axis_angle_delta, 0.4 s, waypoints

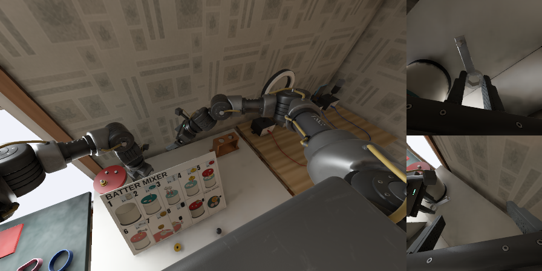R 599 -89 223, 42 59 -69, 81 -58 0, 110. L 528 88 95, 1 -1 -100, -76 -64 0, 28. Base. Camera 123 -32 742, 62 -27 -74, -41 -91 0

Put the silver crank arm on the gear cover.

right position: 0.0 0.0 0.0
left position: 1.5 7.1 9.6; rotation: -0.14 -0.11 -0.98 8.6; gripper: 0.0
base: 0.0 0.0 0.0
